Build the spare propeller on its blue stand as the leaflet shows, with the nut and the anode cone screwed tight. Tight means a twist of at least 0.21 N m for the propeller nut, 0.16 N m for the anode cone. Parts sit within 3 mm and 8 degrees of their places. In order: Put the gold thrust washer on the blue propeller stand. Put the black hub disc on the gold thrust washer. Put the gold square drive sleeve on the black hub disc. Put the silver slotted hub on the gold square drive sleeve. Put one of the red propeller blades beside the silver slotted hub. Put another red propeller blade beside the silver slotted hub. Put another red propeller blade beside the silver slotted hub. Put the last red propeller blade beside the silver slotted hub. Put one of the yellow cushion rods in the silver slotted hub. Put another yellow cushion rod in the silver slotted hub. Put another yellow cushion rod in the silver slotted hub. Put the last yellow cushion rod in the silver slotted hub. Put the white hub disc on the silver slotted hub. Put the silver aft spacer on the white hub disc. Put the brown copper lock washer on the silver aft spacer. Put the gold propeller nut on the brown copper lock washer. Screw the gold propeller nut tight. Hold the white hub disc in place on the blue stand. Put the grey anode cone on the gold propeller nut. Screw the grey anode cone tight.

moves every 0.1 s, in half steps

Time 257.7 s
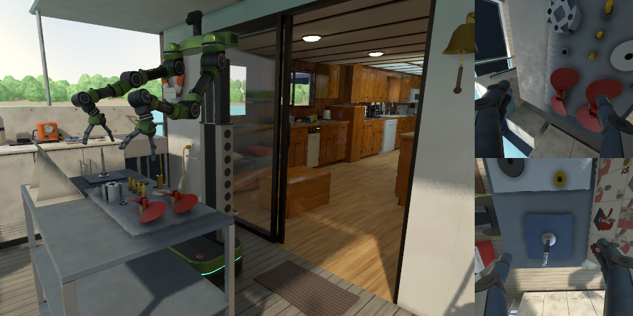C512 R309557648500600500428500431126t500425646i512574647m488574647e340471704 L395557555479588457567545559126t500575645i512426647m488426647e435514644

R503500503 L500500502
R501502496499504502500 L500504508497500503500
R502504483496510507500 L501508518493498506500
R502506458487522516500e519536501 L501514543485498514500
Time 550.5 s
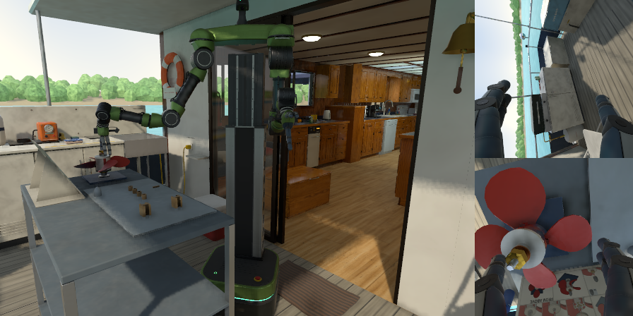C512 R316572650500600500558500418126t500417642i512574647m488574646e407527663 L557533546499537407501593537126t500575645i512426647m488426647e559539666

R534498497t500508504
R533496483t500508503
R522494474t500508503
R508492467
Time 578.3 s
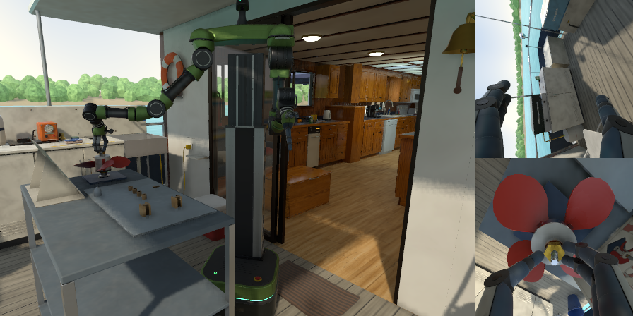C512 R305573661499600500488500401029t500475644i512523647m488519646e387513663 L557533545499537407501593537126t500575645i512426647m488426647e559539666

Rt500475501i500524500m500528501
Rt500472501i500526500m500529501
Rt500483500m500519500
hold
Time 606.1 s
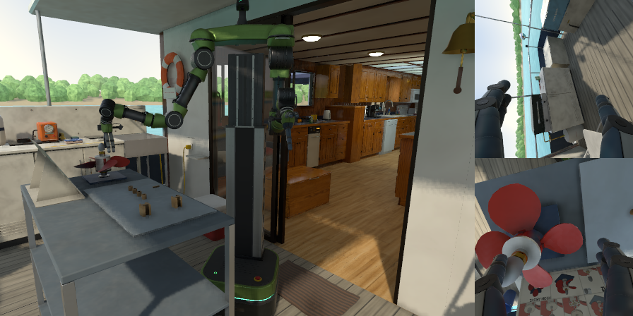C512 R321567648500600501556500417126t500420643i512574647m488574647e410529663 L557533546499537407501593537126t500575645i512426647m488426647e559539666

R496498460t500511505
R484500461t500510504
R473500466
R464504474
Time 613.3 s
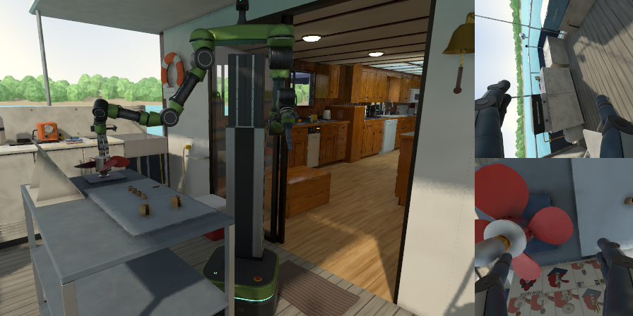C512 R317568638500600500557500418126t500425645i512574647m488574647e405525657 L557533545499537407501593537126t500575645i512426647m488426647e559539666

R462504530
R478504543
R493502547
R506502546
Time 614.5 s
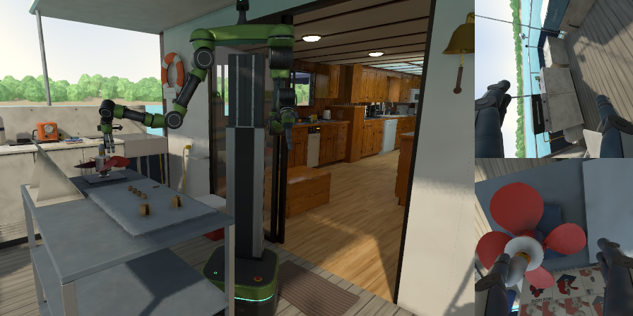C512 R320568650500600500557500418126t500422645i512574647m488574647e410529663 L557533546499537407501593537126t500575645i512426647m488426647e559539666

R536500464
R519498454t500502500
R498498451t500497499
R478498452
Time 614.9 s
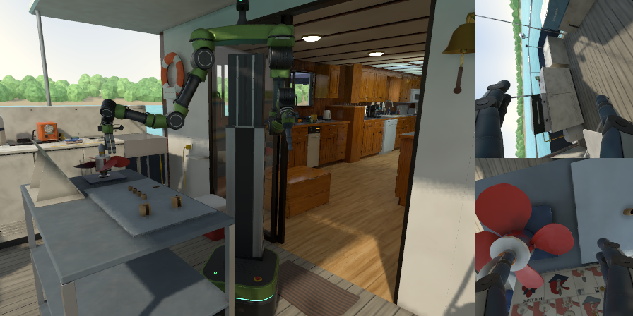C512 R323568642500600500557500418126t500427646i512574647m488574647e412530661 L557533545499537407501593537126t500575645i512426647m488426647e559539666

R462500462t500497499
R452502475
R449502494
R450502513
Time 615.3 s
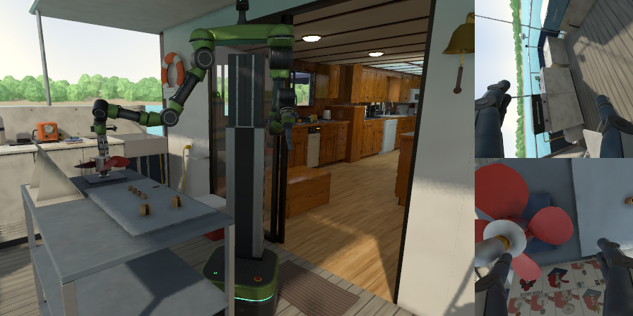C512 R317568638500600500557500418126t500425645i512574647m488574647e405525658 L557533545499537407501593537126t500575645i512426647m488426647e559539666

R462504530
R477504541
R492502533
R500502523
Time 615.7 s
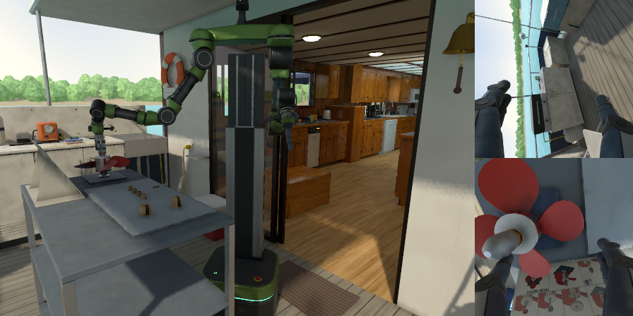C512 R311568643500600500557500418126t500427646i512574647m488574647e401523659 L557533545499537407501593537126t500575645i512426647m488426647e559539666

Rt500497499
hold
Rt500496499
Rt500497499
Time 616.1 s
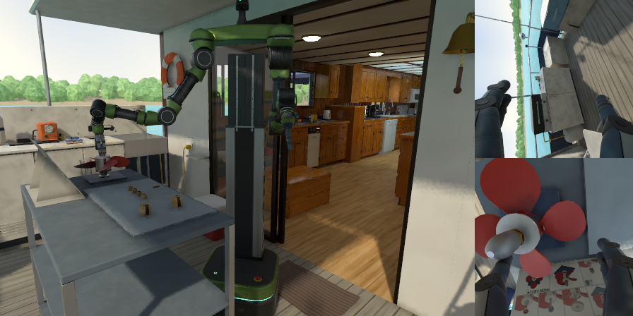C512 R311569643500600500558500418126t500425646i512574647m488574647e402524659 L557533545499537407501593537126t500575645i512426647m488426647e559539666

R507502513
R512502524t500498499
R518502537
R524502539500506498500
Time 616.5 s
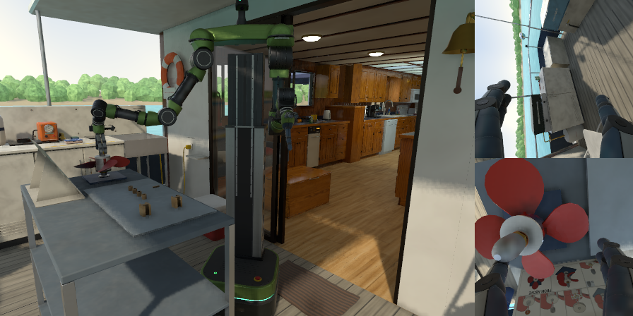C512 R311569646500600500558500419126t500421644i512574647m488574647e402524660 L556533545499537407501593537126t500575645i512426647m488426647e559539666

R532502537t500501500
R537502526t500504502
R541504516t500506503
R541504506t500507503
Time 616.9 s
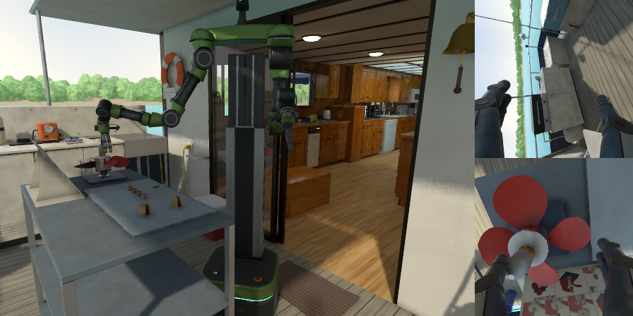C512 R316569651500600500556500417126t500421644i512574647m488574647e406527663 L557533546499537407501593537126t500575645i512426647m488426647e559539666

R542504495t500508503
R546502486
R544500477t500505502
R532498463t500501501
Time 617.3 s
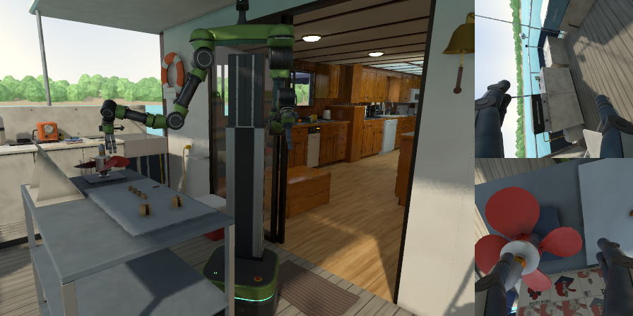C512 R323569649500600500556500417126t500428646i512574647m488574647e412530663 L557533545499537407501593537126t500575645i512426647m488426647e559539666

R511496454t500498500
R490498451t500497499
R472498455
R458500465500500500500
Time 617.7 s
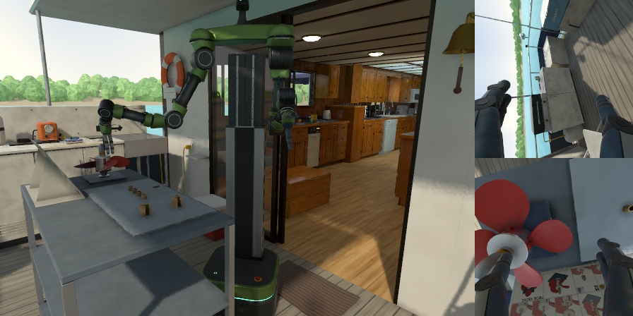C512 R322568641501600500556500417126t500425646i512574647m488574647e410529660 L557533545499537407501593537126t500575645i512426647m488426647e559539666

R451502479
R448504499
R453504518
R466504536
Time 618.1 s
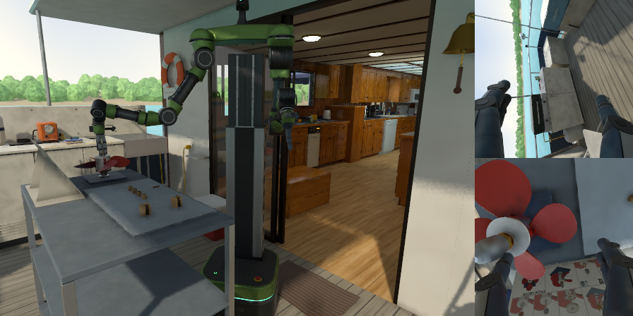C512 R313569640501600500556500417126t500427647i512574647m488574647e403524658 L557533545499537407501593537126t500575645i512426647m488426647e559539666

R483504546
R498502550
R510502549t500495498
R522504546t500493497
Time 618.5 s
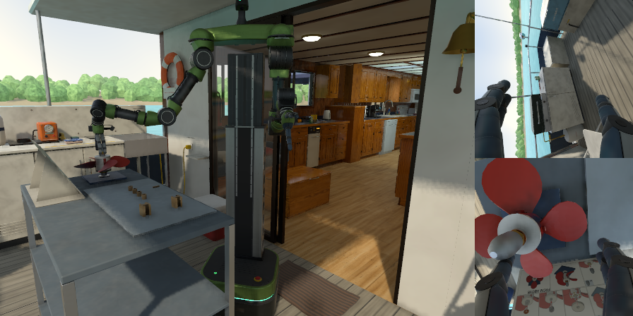C512 R310569645500600500559500419126t500427647i512574647m488574647e402524660 L556533545499537407501593537126t500575645i512426647m488426647e559539666

R534504543t500493497
R544502536
R547502521
R543502508t500504502
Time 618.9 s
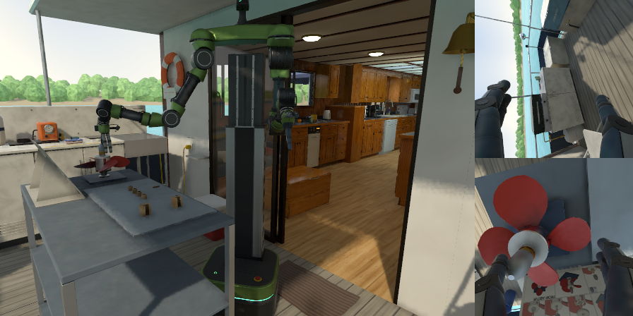C512 R316569651500600500557500418126t500420643i512574647m488574647e406527663 L557533546499537407501593537126t500575645i512426647m488426647e559539666

R537504501t500504502
R531504507t500504502
R512502515t500504501
R477500522t500502501
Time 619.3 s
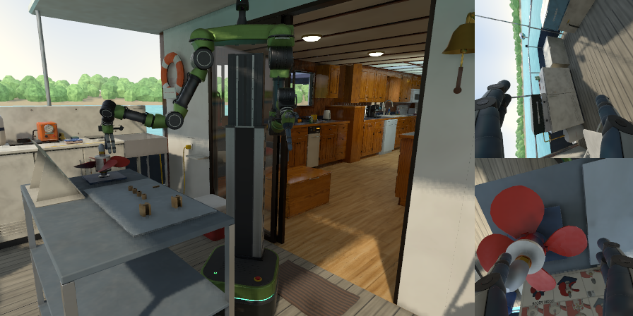C512 R320569652500600500556500417126t500425645i512574647m488574647e411530664 L557533545499537407501593537126t500575645i512426647m488426647e559539666

R451500519
R453500512
hold
hold
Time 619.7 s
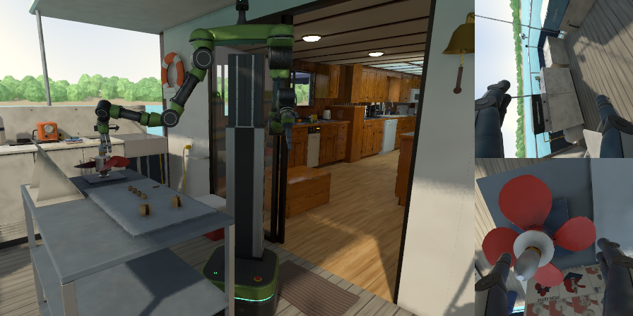C512 R313569654501600500556500417126t500425646i512574647m488574647e405527664 L556533545499537407501593537126t500575645i512426647m488426647e559539666

hold
hold
hold
hold
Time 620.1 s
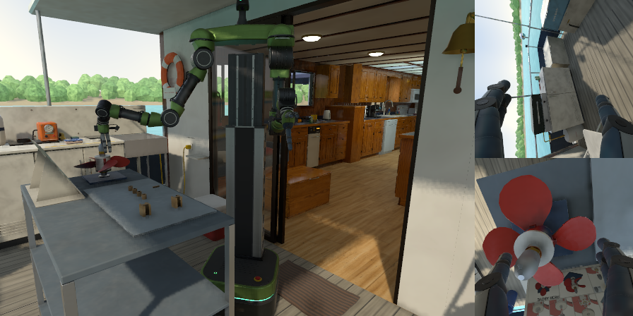C512 R314569654500600500556500417126t500425646i512574647m488574647e405527664 L557533545499537407501593537126t500575645i512426647m488426647e559539666

R500502502
R500502502
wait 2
R499502504500492500500t500503500i500498500m500498500
R496500507500484500500t500511500i500489500m500489500
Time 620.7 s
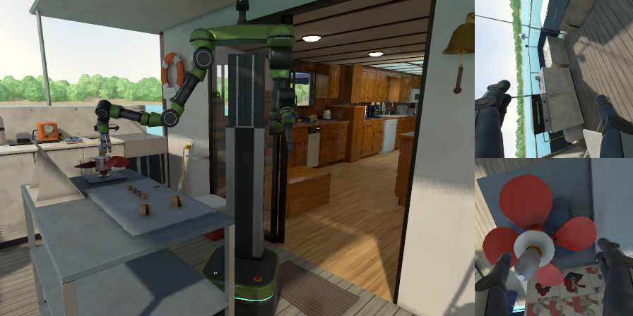C512 R313569654500600500557500418126t500426646i512573647m488573647e405527664 L557533545499537407501593537126t500575645i512426647m488426647e559539666

R490500511500476500500t500511500i500488500m500489500
R487500514500472502500t500510499i500489499m500490499
R487500514500468502500t500510499i500490499m500490499
R487500514500466502500t500511500i500489500m500490500
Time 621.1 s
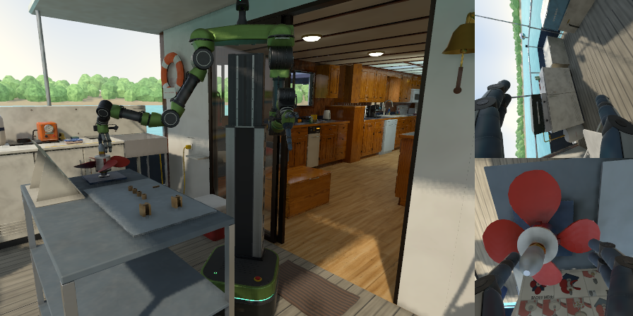C512 R312569656500600500568500427103t500439646i512559647m488560647e406527665 L557533545499537407501593537126t500575645i512426647m488426647e559539666

R487498514500466500500t500512500i500488500m500489500
R487498514500466500500t500512500i500487500m500488500
R487500514498468500500t500511500i500488500m500489500
R485500514498466500500t500512500i500488500m500489500
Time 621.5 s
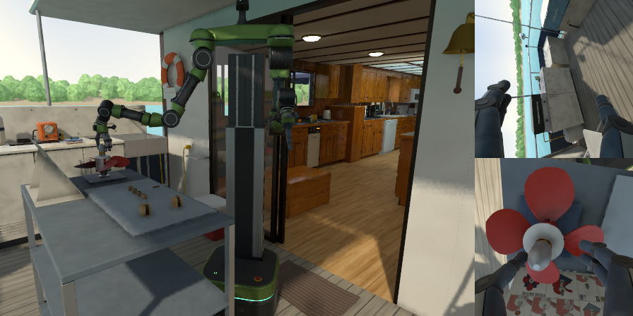C512 R309569658500600500581500441075t500453646i512545646m488546647e406528667 L557533545499537407501593537126t500575645i512426647m488426647e559539666

R485500514498466500500t500512500i500488500m500488500
R487500514500466502500t500511500i500495500m500489500
R489500513500470502500t500505500i500495500m500495500
R490500511500474502500t500501500i500499500m500499500
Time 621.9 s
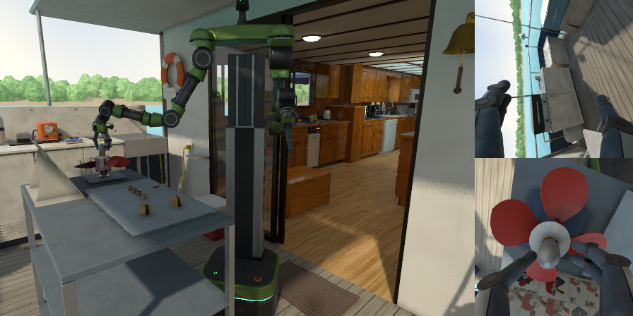C512 R307569660500600500591500458053t500465646i512535647m488535647e406528669 L557533545499537407501593537126t500575645i512426647m488426647e559539666

R492500510500480500500t500505499i500495499m500496499
R494500508500486500500t500502500i500498500m500497500
Rt500505499i500497500m500496499
R500500502498496500500t500499500i500500501m500499500
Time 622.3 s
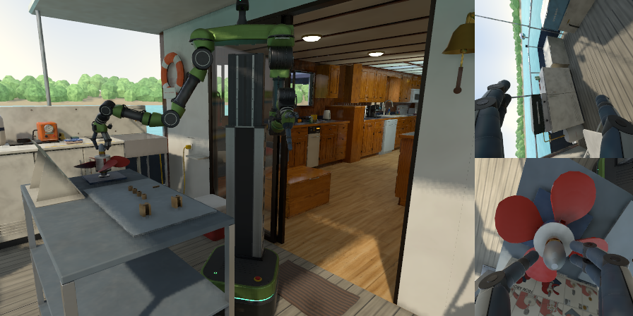C512 R305569661500600500594500467047t500468645i512532646m488532646e406528669 L557533545499537407501593537126t500575645i512426647m488426647e559539666

hold
hold
hold
Rt500504500i500495499m500496500
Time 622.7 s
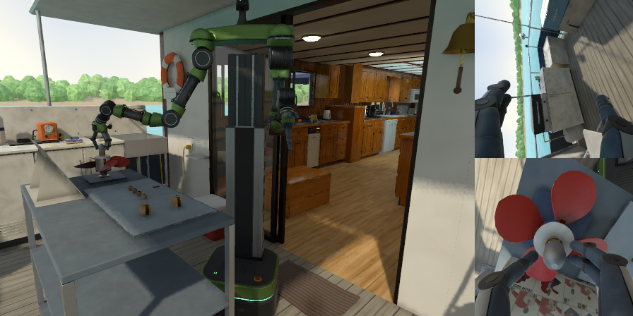C512 R305568661500600500594500467048t500467645i512532647m488532646e406528670 L557533545499537407501593537126t500575645i512426647m488426647e559539666

hold
Rt500505500i500494499m500496500
Rt500505500i500495500m500496500
Rt500505500m500496500
